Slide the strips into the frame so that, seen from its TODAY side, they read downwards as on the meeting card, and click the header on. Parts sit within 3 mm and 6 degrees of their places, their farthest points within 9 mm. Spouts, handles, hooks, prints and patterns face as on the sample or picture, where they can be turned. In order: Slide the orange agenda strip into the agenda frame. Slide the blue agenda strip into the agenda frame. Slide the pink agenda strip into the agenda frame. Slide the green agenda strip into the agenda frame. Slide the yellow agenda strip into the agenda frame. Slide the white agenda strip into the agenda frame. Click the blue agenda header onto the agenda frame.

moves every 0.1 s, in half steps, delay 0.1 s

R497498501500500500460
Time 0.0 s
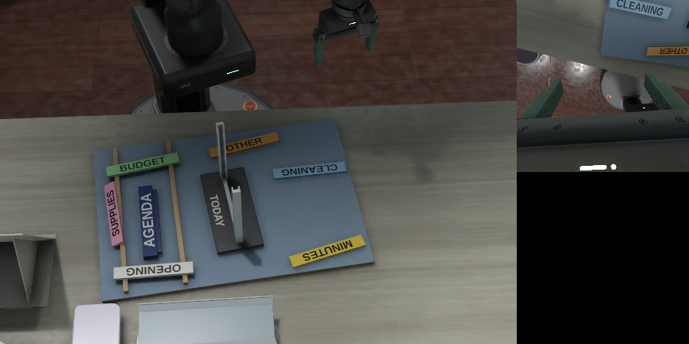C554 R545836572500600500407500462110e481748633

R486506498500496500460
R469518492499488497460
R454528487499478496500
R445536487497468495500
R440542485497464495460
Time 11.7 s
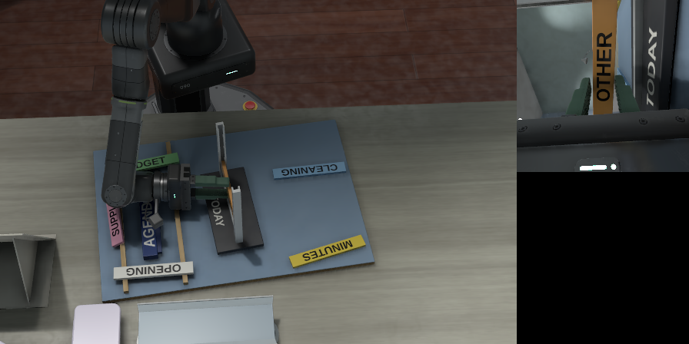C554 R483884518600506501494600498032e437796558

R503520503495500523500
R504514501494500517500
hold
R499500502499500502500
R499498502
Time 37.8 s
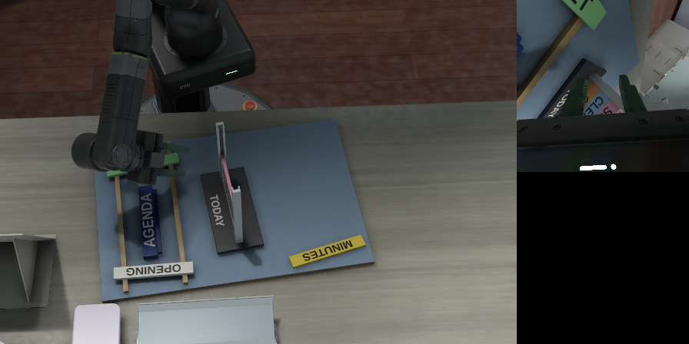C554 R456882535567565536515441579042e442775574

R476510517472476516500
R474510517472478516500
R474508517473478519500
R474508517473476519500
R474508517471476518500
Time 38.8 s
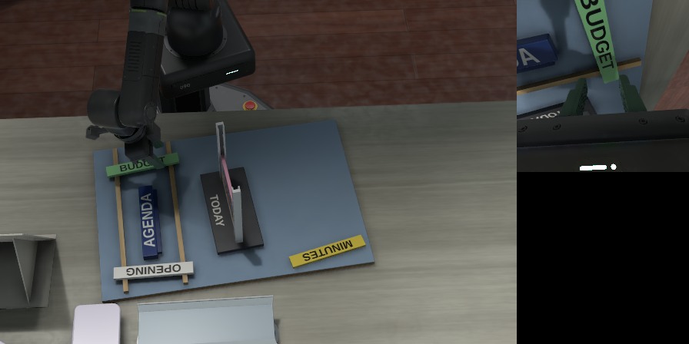C554 R441887543530594515486489598042e448761590

R477518512477480514500
R483524507482484511500
R490516505489490507500
hold
hold
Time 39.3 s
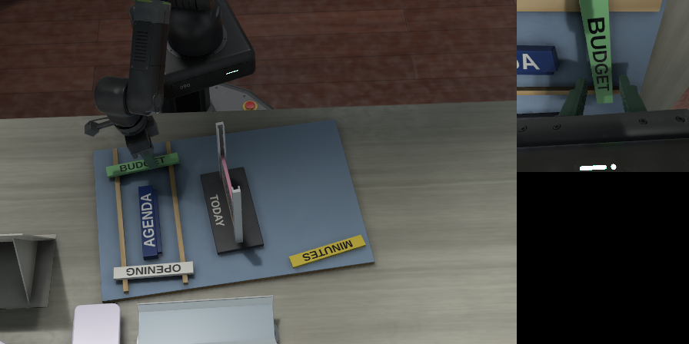C554 R437891545520598505474500597042e449760593

hold
R500512500
R500524500
R502526501
R501520503500500500460
R501512503500500500460
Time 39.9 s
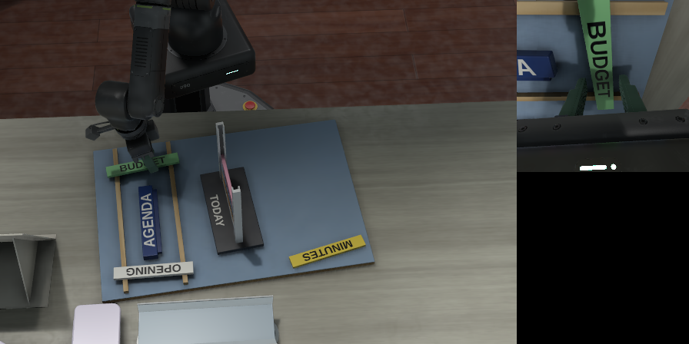C554 R437896544520598505474500597042e448762589

R499504502500500500460
hold
R501500503500500500464
R501500503
hold
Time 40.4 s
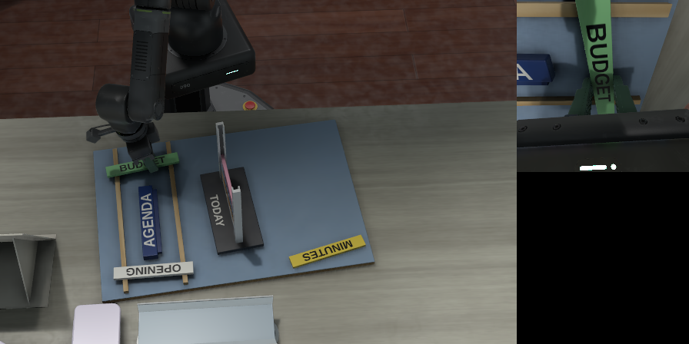C554 R437897545520598505474500597027e448762588

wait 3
R507482498508508496500
R514464494518516491500
R522460490525520487500
R525464489528522484500
R526464485528522484500
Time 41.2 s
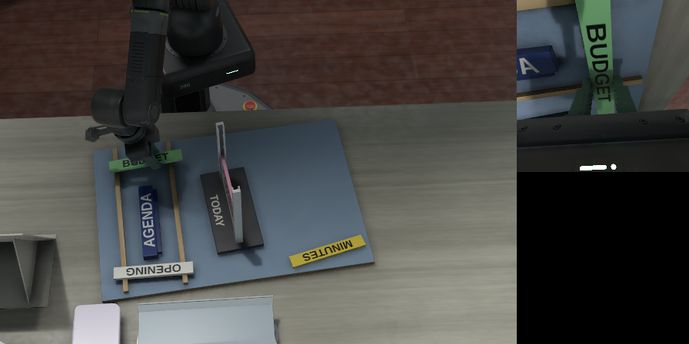C554 R441890542530594518487486598027e447763587

R527460481526522483500
R530460478528524484500
R533458475528524484500
R535458471528524484500
R535456471526524483500
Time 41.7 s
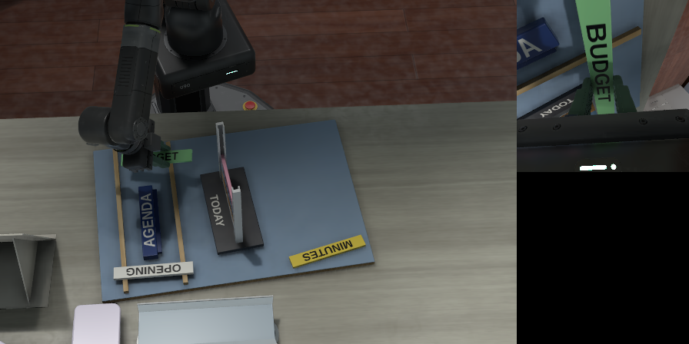C554 R448880536547583531503464593027e446767582

R535456469526524483500
R536454467526524483500
R536454465528522484500
R536454467528522484500
R536454465526524483500
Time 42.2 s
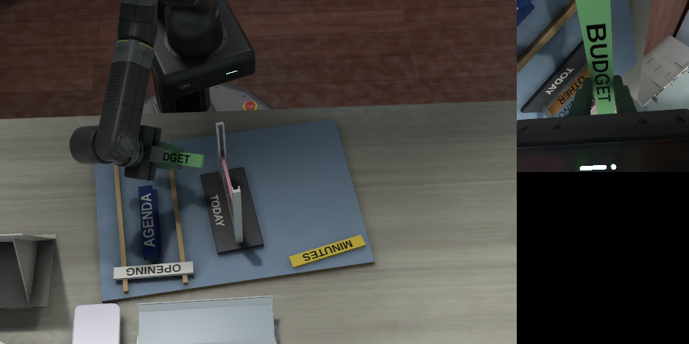C554 R458867526568563538515438577027e444774575

R536454467526524483500
R538454468526524483500
R537454470528524484500
R536454472526524483500
R538458474526524483500
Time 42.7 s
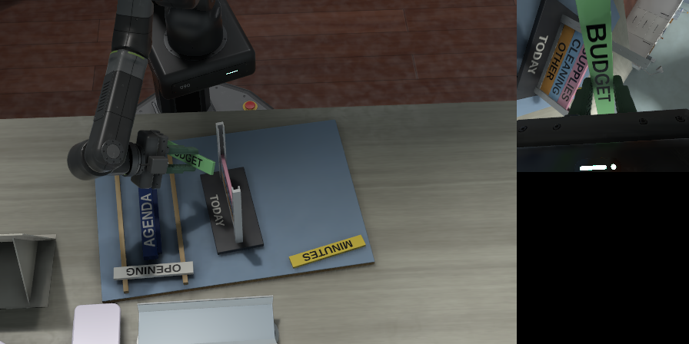C554 R467857517582545535519420557027e443777572

R537460476526524483500
R536460478526524483500
R535462482526524483500
R534464486528524484500
R533468488528524484500
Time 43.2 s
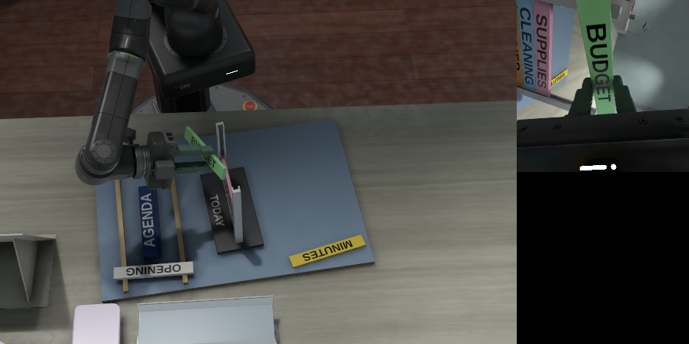C554 R477846510595521522514405529027e442778571

R532474491526524483500
R529480495526524483500
R527486496526524483500
R523498499521520486500
R518510502516514490500
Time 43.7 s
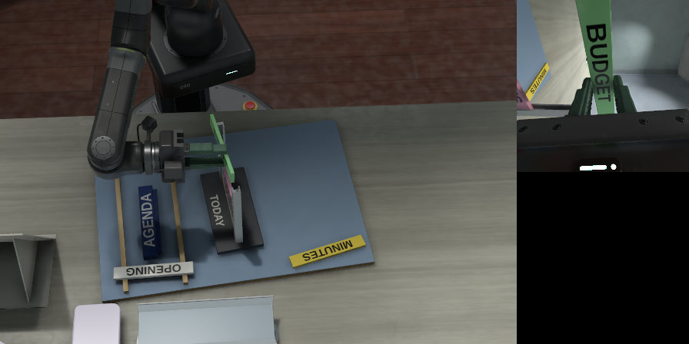C554 R484841508600504506503400505027e442776573

R512510502508508494500
R506504502503502499500
hold
hold
R499502504
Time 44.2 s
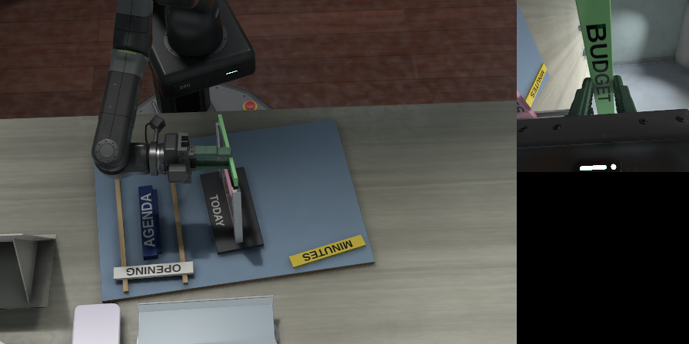C554 R486843508600500501500400500027e442776573

R499506504
R501510503
R501508503
R501508503
R501512503
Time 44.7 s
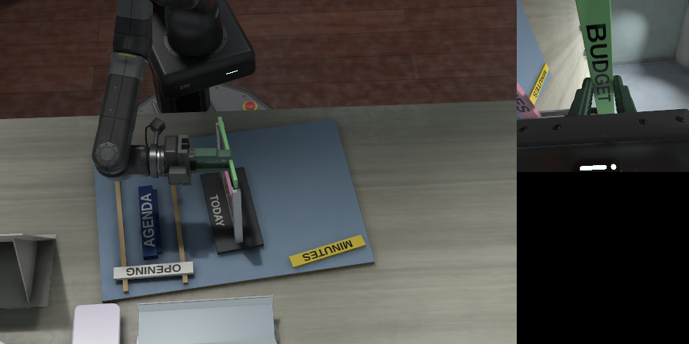C554 R486846508600500501500400500027e442777572

R501520503
R501530503
R501542503
R501552503
R501556503
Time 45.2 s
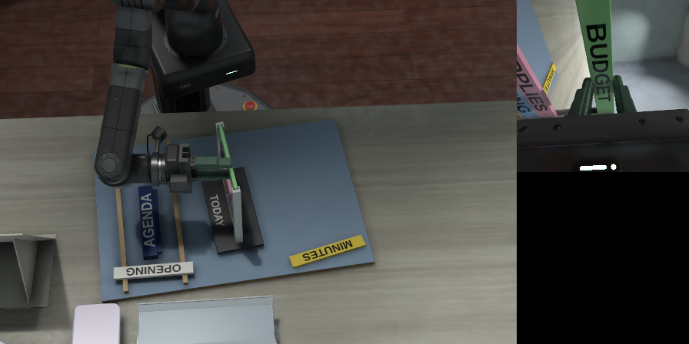C554 R486855508600500501500400500027e441783567

R501552503
R501540503
R501530503500500500510
R501516503500500500506
hold
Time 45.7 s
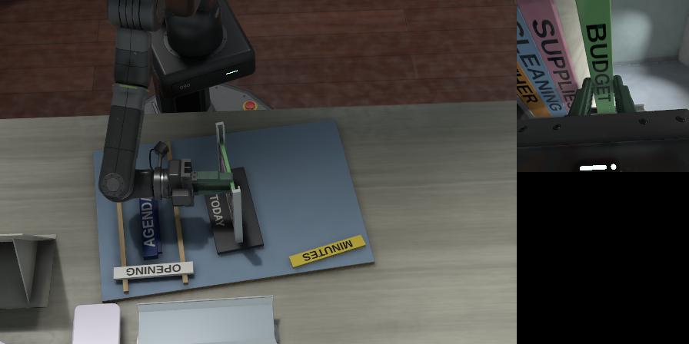C554 R486865508600500501500400500027e440788562

hold
hold
hold
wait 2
R487498500
R473496498499500502500
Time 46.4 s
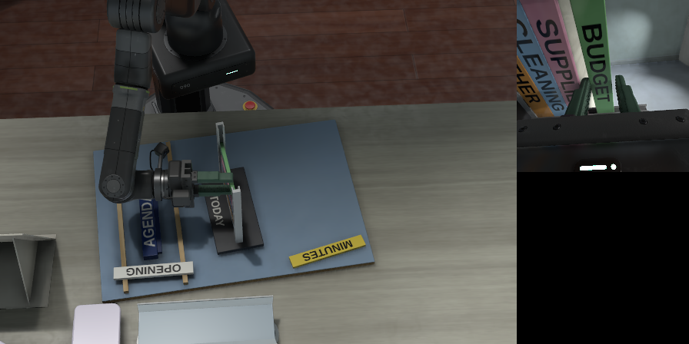C554 R486866508600500501500400500033e440789562

R466492500494494506500
R469484505486486512500
R482480509480480517500
R494478511477478518509
R504478514477476520500
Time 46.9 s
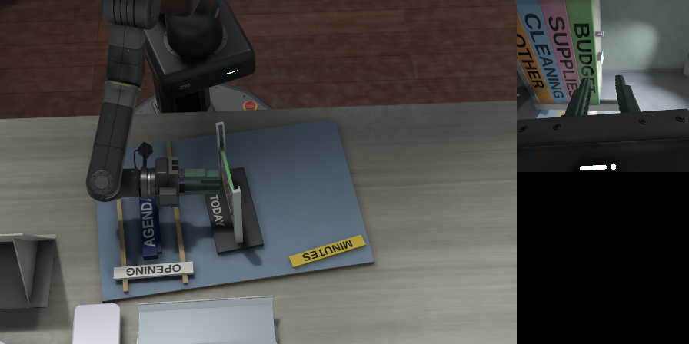C554 R479863508599509509508401509033e438787564

R508474513476476522500
R510474514476476522500
R510474514476476522500
R512474514478476522500
R517474514479474520500
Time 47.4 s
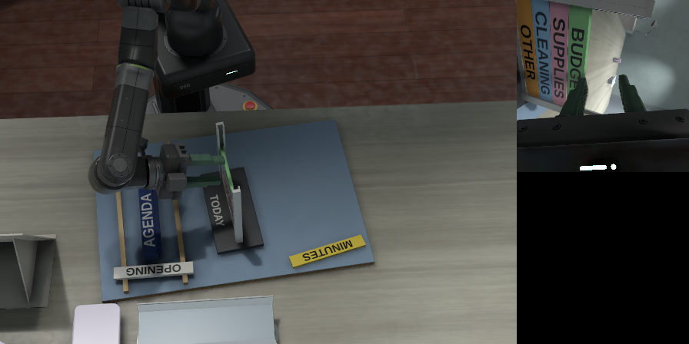C554 R480857511591531526522408533042e445780568

R521476513477474520500
R522480511476476522500
R524482512478476522500
R527486509479474520500
R532490506479474520500
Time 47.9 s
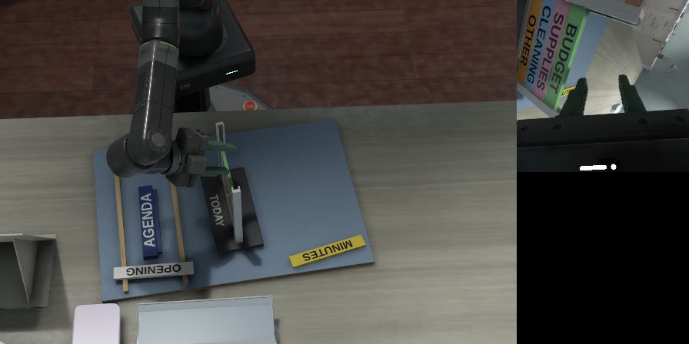C554 R486851514573557538529424558042e457773575

R532494504479474520500
R535498503479474520500
R538502500476474522500
R543508497476474522500
R544514495479474520500
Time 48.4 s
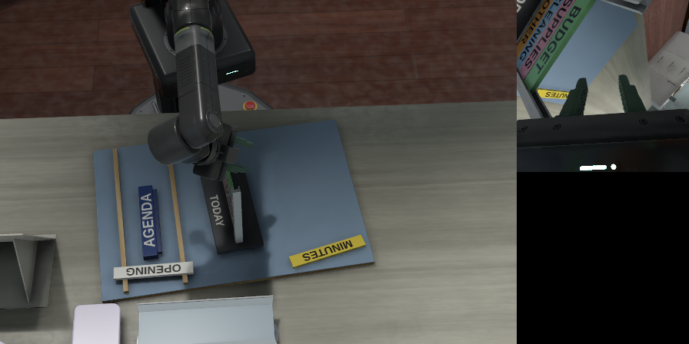C554 R495851514550577539526444579042e468770578

R545520489479474520500
R549524486479474520500
R554528484479474520500
R555534480479474520500
R556540476479474519500
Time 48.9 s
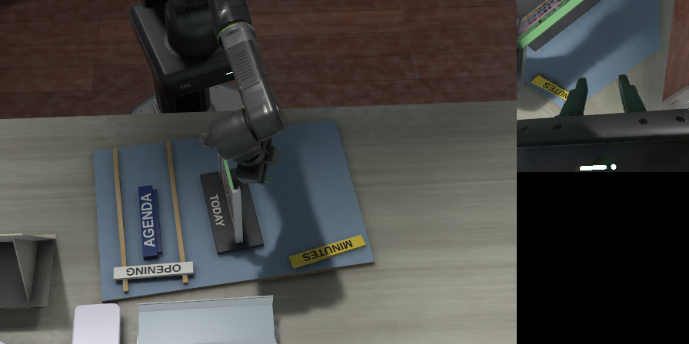C554 R508857509524592532513464592042e482774578

R557542474479474519500
R560546471477472520500
R561550467477472520500
R560554465479472519500
R558556464479472519500
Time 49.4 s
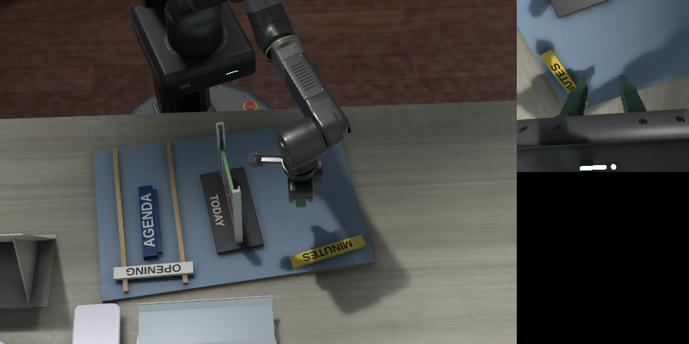C554 R524870501500599517494483598042e498785574

R556558463478472516500
R552558464478472516500
R545558466481474515500
R538558472484480512500
R525552481489488507500
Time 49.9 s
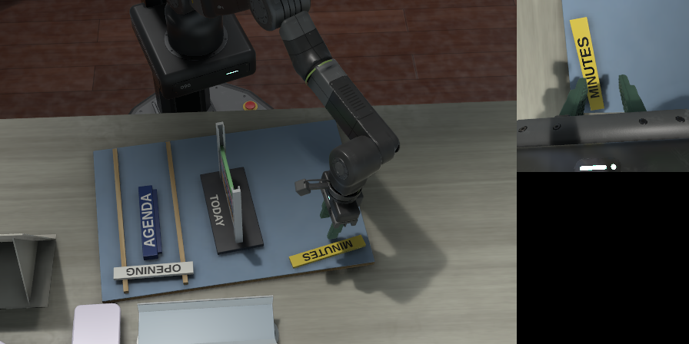C554 R538886490483598497471498596042e512800571

R512540489495494503500
R504522495
hold
R499498502
hold
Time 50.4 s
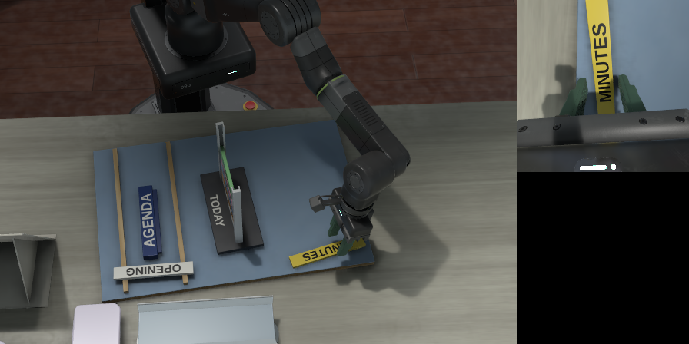C554 R541893488481598493467500594042e514804570

hold
hold
R496498501
hold
R496498501
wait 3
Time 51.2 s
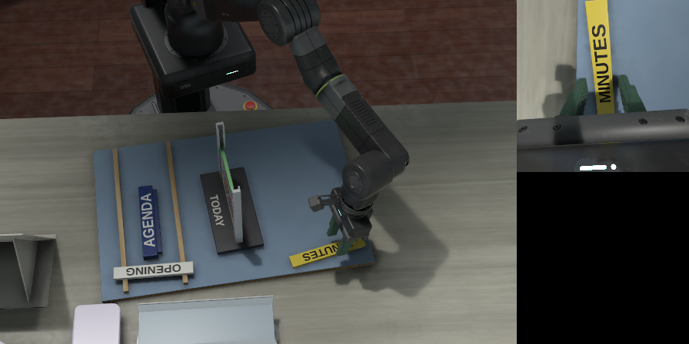C554 R540893488481598493467500594042e514804570

R499510502
R499522502
R497526501
R497520501500500500460
R497512501500500500460
R499504502500500500460
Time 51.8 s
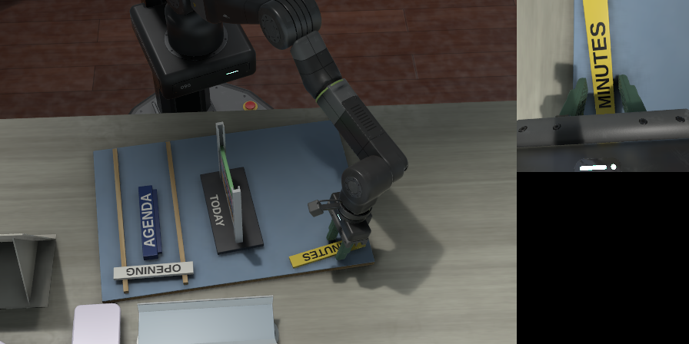C554 R540898488480598493467500594042e515806569

R499500502498500499460
hold
hold
hold
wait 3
R495478503498494493500
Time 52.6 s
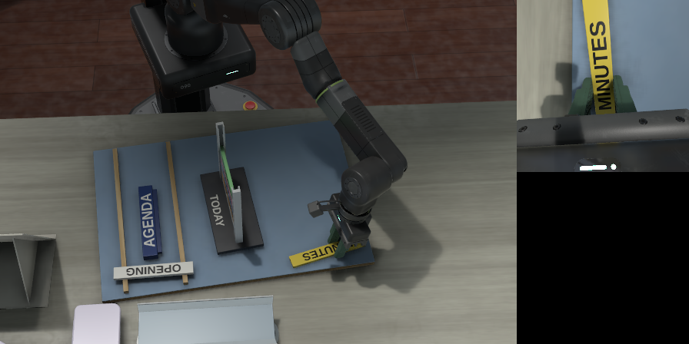C554 R540899488481598493467500594027e515806569

R491458503494488486500
R486450506488482477500
R485458508488480473500
R483462507486478470500
R482464509486478470500
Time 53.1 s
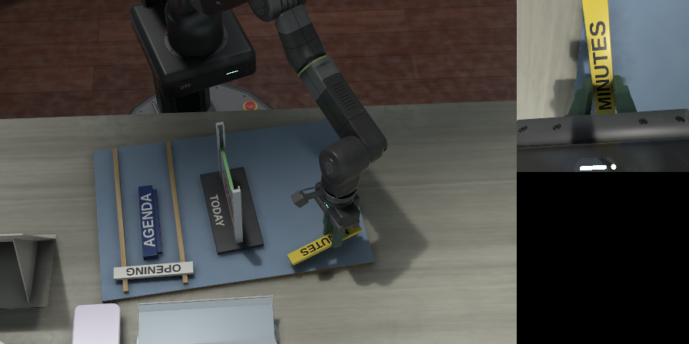C554 R538890489499599483455515588027e508791574

R479464512486478470500
R479462514486478470500
R476462515486478470500
R475460519486478470500
R472458521486476470500
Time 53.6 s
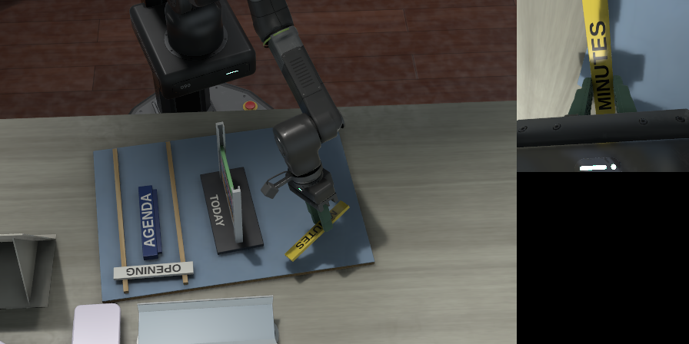C554 R533880493530591473446540574027e494775582

R472458521486476470500
R472456522489478469500
R469454524489478469500
R469452526486478470500
R468452528486476470500
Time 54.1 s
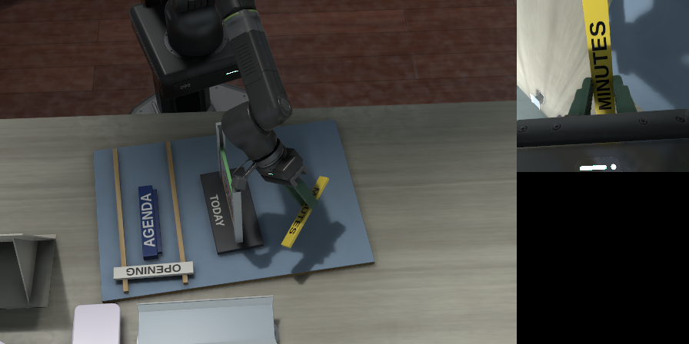C554 R525869499559575471447563556027e479766587

R467450529487476469500
R464450528485478468500
R461448529485478468500
R459448529485478468500
R455448530485478470500
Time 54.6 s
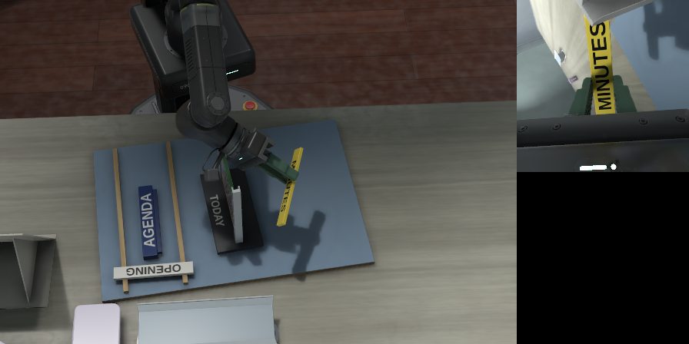C554 R516856506583551476458583536027e466762589

R449450528485478470500
R445452528485478470500
R439456527485480468500
R433460525485480470500
R427466523483480469500
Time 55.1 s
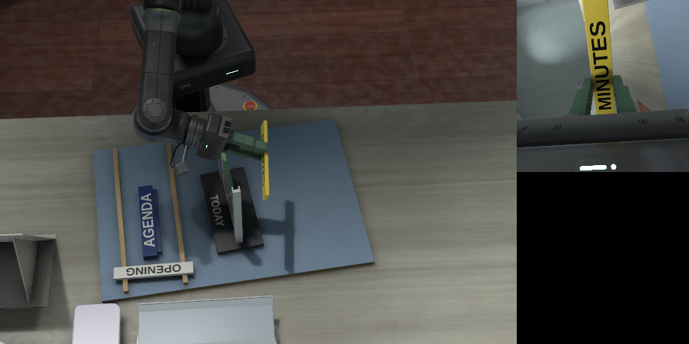C554 R499842514597521489481597514027e451763587

R428478521483480469500
R431492518484482472500
R448510513489488482500
R466520508493494489500
R486516506
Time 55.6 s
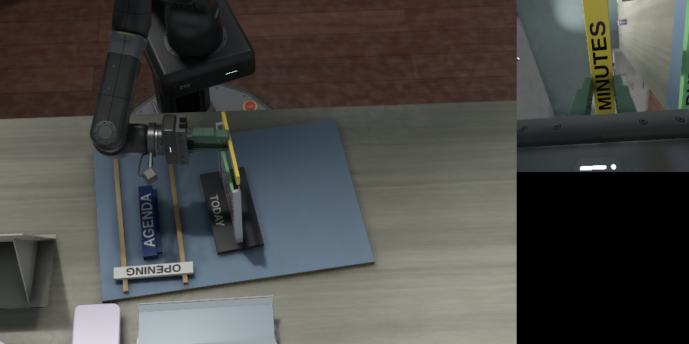C554 R483842517600500501500600500027e441771578

hold
hold
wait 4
R504498501
hold
hold
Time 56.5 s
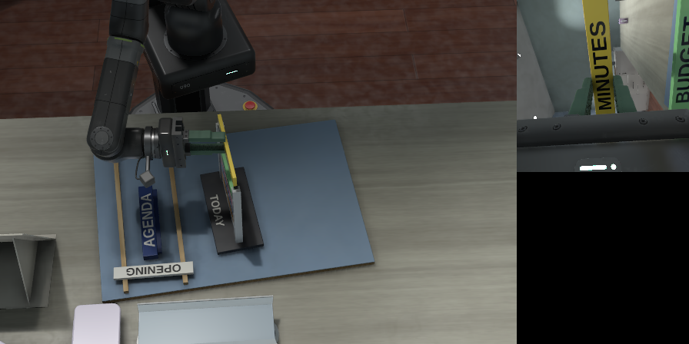C554 R483843517600500501500600500027e440772578

hold
R501504504499498502500
R501510504
R501510503
R501508503
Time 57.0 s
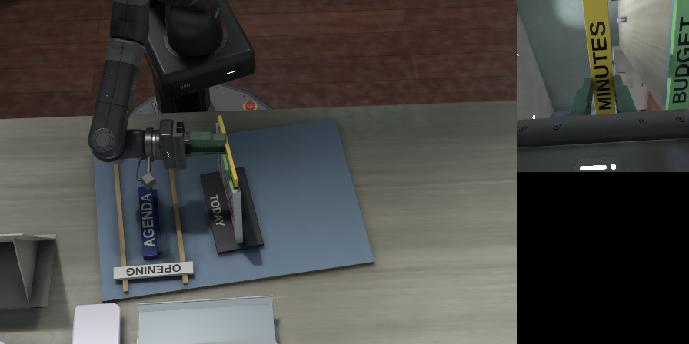C554 R483844518600500502500600500027e440772577

R501510504
R501512503
R499520502
R501528503
R501538503
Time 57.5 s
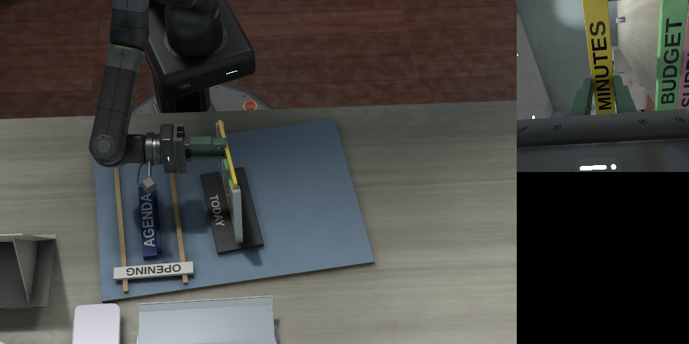C554 R483849518600500502500600500027e440774575

R501542503
R501538503
R501528504500500500510
R501514504500500500506
R501504503
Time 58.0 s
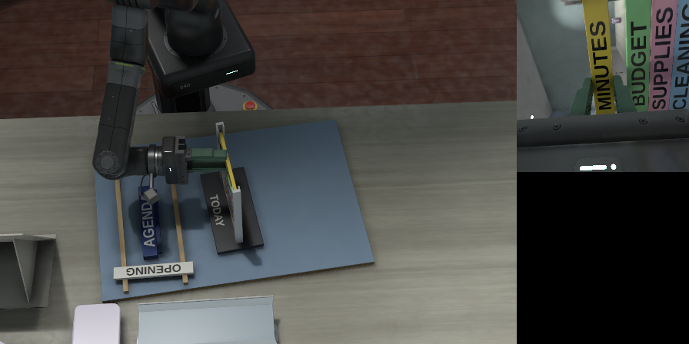C554 R483858518600500502500600500027e439780569

hold
hold
hold
hold
hold
R487498500
